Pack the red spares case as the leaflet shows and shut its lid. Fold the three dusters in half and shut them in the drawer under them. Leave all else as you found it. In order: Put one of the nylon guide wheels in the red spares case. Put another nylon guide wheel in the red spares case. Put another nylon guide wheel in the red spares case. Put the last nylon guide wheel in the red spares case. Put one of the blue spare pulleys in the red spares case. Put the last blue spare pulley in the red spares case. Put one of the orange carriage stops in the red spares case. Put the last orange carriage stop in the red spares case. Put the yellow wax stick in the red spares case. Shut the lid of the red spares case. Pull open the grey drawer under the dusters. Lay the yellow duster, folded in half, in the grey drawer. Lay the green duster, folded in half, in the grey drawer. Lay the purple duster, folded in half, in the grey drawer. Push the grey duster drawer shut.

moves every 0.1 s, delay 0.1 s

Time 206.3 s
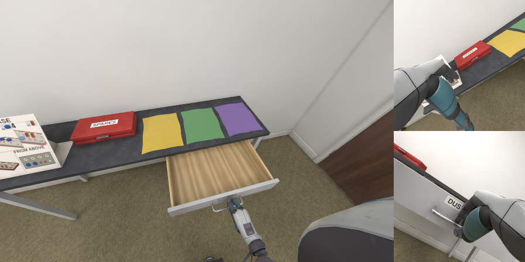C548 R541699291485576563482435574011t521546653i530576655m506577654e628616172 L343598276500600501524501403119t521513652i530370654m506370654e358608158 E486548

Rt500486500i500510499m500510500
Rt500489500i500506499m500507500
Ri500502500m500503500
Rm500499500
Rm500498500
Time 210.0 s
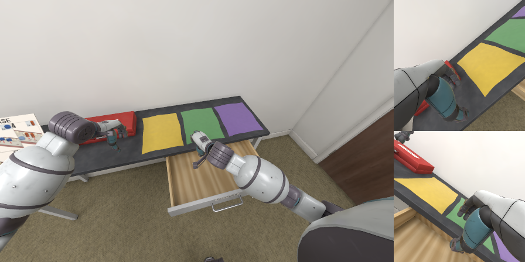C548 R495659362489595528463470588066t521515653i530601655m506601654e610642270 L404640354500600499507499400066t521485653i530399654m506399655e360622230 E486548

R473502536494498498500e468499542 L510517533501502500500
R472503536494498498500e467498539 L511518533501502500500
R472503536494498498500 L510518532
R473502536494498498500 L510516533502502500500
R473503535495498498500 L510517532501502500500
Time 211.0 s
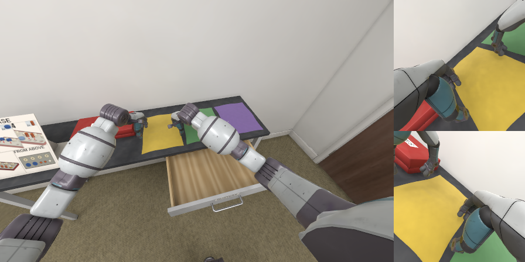C548 R465662399498600504453495588066t521515653i530601655m506601654e571634309 L415658389500600499500499400066t521485653i530399654m506399655e380628258 E486548

R480503526497499499500e472485521 L507512524501501500500
R485502520498499499500 L506509518
R490501514498499499500 L503506512501501500500
R495501507 L501503506
hold
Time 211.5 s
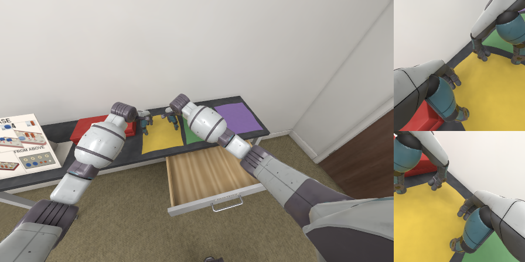C548 R458663409501600499451502587066t521515653i530601655m506601654e560628317 L417663398500600499498499400066t521485653i530399654m506399655e385627265 E486548

L500500500
hold
R500500500
R500502500 L499502500
R500505500 L499505500
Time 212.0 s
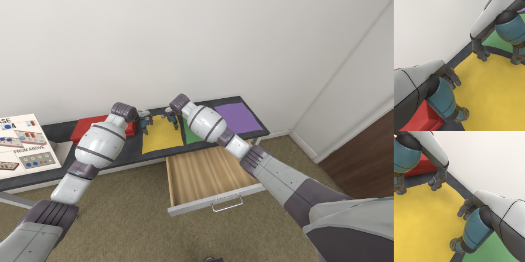C548 R458664409501600499451501587066t521515653i530601655m506601654e560628316 L417663398500600500498500400066t521485653i530399654m506399655e385627264 E486548

R500508501 L499508500
R500509501501501501500 L500510500
R500511501 L500511500501500499500
R500511500 L500511500
R500508500 L499508500
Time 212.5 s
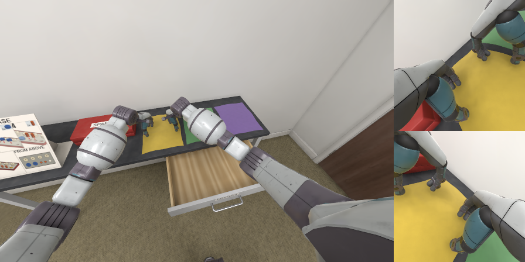C548 R458669409500600500452500588066t521515653i530601655m506601654e559630315 L417669398501600501498501400066t521485653i530399654m506399655e386629263 E486548

R500506500 L500506500
R500504500
L500501500
hold
L500500500500499500500
hold
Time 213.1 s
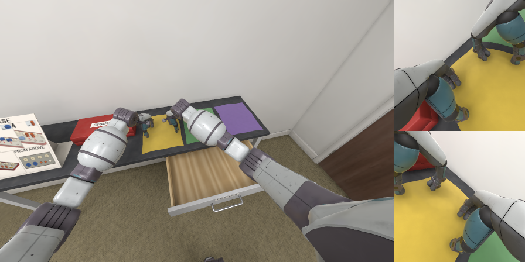C548 R458670410500600500452500588066t521515653i530601655m506601654e559631314 L417670399501600501498501400066t521485653i530399654m506399655e386630263 E486548

hold
hold
R500501500 L500501500
R500503500 L500503500
R500504500 L500504500
R500503500 L500504500
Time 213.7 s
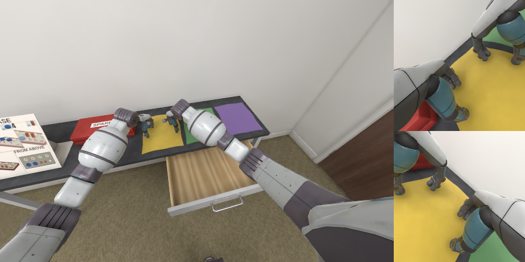C548 R458671410500600500452500588066t521515653i530601655m506601654e559631314 L417671399501600501499501400066t521485653i530399654m506399655e386630263 E486548

R500504500 L500504500
L500504500
L500504501
Rt501499500i499500500
L499505500
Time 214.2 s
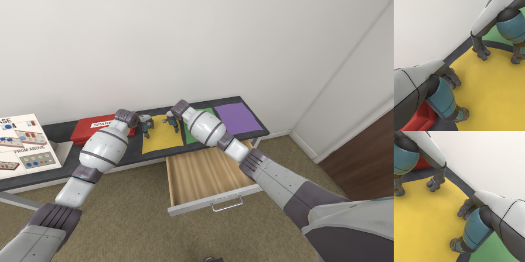C548 R457671410499600501452499588066t521515653i530601655m506601654e559631314 L417672399501600500499500400066t521486653i530399654m506399654e387630263 E486548

Rt501499501 L499504500m500499500
R500504501
Rt501498501
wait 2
Rt501502500i500497500m500497500 Lt500497500i500504500m500503500
Rt501504500i500495500m500495500 Lt500495500i500505500m500505500
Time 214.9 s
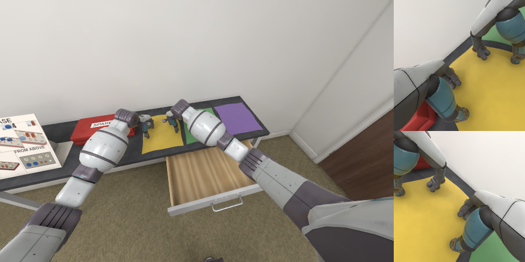C548 R457671410500600500452500587065t521515654i529601655m506601654e559631315 L417672399501600500499500400065t521485653i530400654m506399654e387630263 E486548

Li500505500
Rm500495500 Li500505500m500505500
Ri500495500m500495500 Lt500495500m500505500
Rt501504500m500495500 Li500504500m500505500
R500504500t501500500i500495500m500495500 Li500504500m500505500
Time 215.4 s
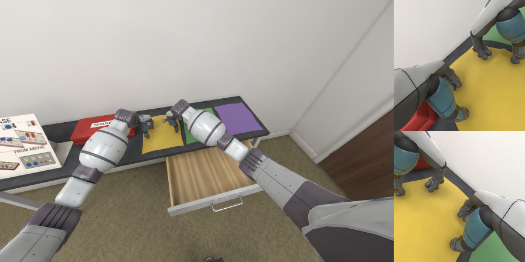C548 R457671410499600500452500588060t521516654i529598655m506593654e559631315 L417672399501600500499500400058t521485653i530406654m506407654e387630263 E486548

Ri500495500m500495500 Lt500499500i500504500m500505500
Ri500495500m500495500 Li500504500m500505500
Ri500494500m500495500 Li500504500m500505500
Rm500494500 Li500504500m500505500
R501505500i500494500m500494500 Li500505500m500505500
Ri500493500m500494500 Li500505500m500506500
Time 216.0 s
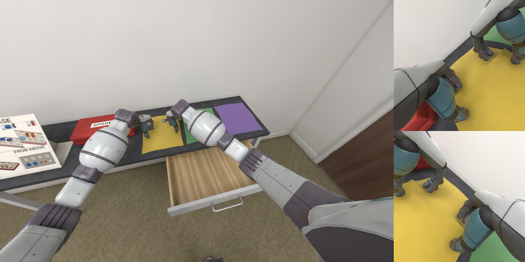C548 R457671410499600501452499587055t521515654i530593655m506588655e559631314 L417672399501600501499501400054t521486653i530410655m506413655e387630263 E486548

Ri500494499m500499499 Li500505500m500506500
Ri500493500 Li500505500m500501499
Ri500494500 Li500505500
R501504500 Li500505500
Rt500515498i500492498m500496499 Li500505500
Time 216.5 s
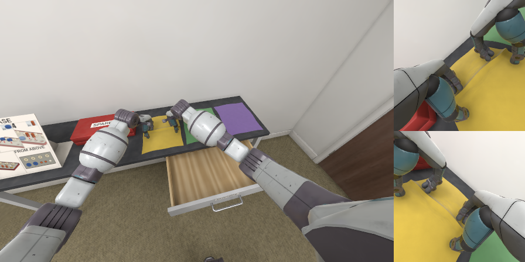C548 R457671410499600501452499588051t522516654i530587655m506587654e559631314 L417672399501600501499501400048t521485653i530417655m506415654e387630263 E486548

Rt501528495i500484495m500491498 Li500506500
Rt500503500i500497499m500498500 Li500506500
Rt500496501m500498501 Li500507499
R500503500t499495502i500507502m500498501 L500504499i500509499
R500504500t499501501 Li500509499
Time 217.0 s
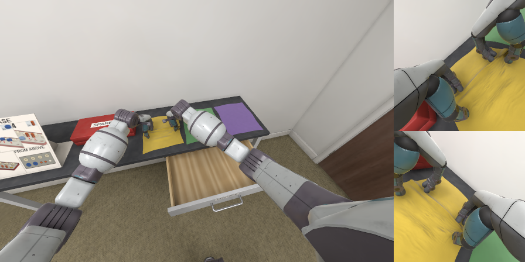C548 R458671410499600500452499588032t522529652i530581654m506581654e559631314 L417672399501600501499501400046t521485653i530422655m506415654e387630263 E486548

Rt499503501m500496501 Li500506500
Rt500505500m500496500 L500504500i500506500
Rt500505500m500495500 L500505500i500507499
Rt500507500m500494500 Li500508499
Rm500495500 Li500509499
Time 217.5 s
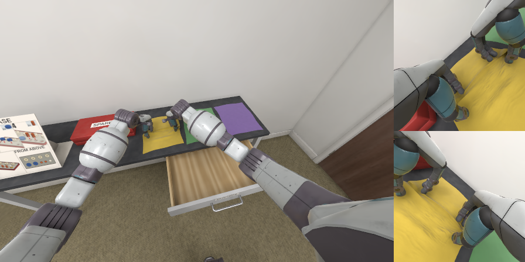C548 R458671410500600500452500588028t522531654i530583654m506576655e559631315 L417672399501600501499501400041t521485653i530430656m506415654e387630263 E486548

Rt500507499m500494499
Rt500507499m500499499 Lt501489500i500506498m500502500
Rt500507499 Lt502476497i499512495m500506499
Lt503464493i499518491m500510497
R500504502t500507499 Lt503463490i499519491m500512496
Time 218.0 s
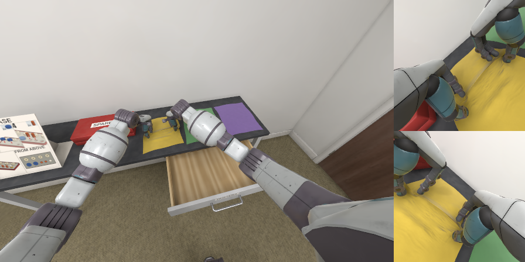C548 R458671410500600500452500588022t521536654i530583654m506573654e559631315 L417672399501600500499500400022t521474653i529444652m506419654e387630263 E486548

Lt503473492m500510497
Lt503474492
R500505501t500506500 L499504501t503472491i500514493m500505500
Lt503471491m500504500
Rt500506499 Lt503471491m500504500
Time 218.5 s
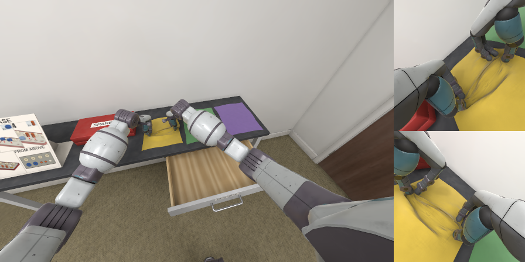C548 R458671410500600500452500588019t522539654i530583654m506574654e559631315 L417672399501600500499500400005t521464652i529445652m506432650e387630263 E486548

Rt500508499 L499505501t503471490i499516492m500504499
R500505502 Lt503471490m500504500
hold
Rt500508499 L499505502t504472490m500502500
Rt500508499 Lt504472490m500502500
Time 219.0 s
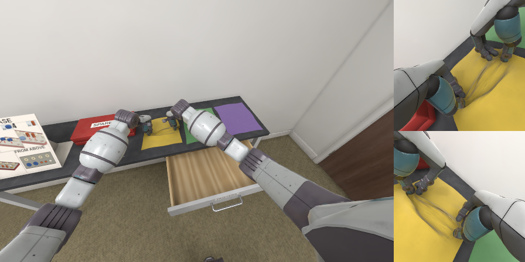C548 R458671410500600500452500588016t522542655i530583654m506574654e559631315 L417672399501600501499501400000t520460652i530443653m506438650e387630263 E486548

Lm500502499
Rt500509498 Lt504471490
Rt500509498
R500504502t500509499
Lm500502500
R499505502t500506499
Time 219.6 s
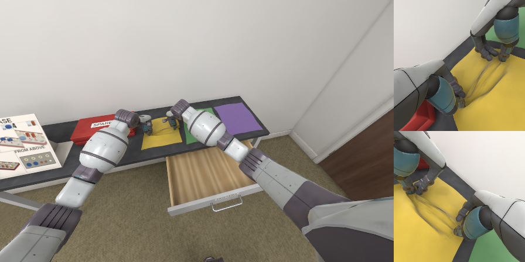C548 R458671410500600500452500588010t522549654i530583654m506574654e559631315 L417672399501600500499500400000t521460652i530442653m506439650e387630263 E486548

Rt500510496i500496499m500498499
R500505502t502523491i500488497m500494498 L499504501t504471489
Rt504531485i500481494m500490496
Rt503527487i500484494 Lm501502499
L499505501
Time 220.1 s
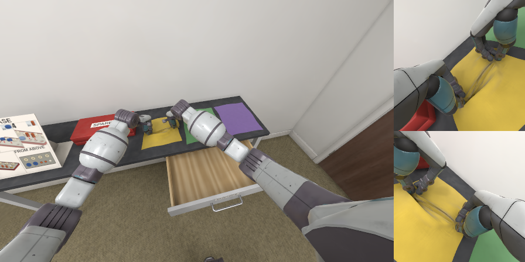C548 R458671410500600500452500588000t522559651i530578653m506571653e559631314 L417672398501600500499500400000t521459652i530442653m506439651e387630263 E486548

hold
Ri499484495
hold
R500502501 L499504501
R500500501 L499502501
R500498501m501492497 L499499501
R500495500 L499496501
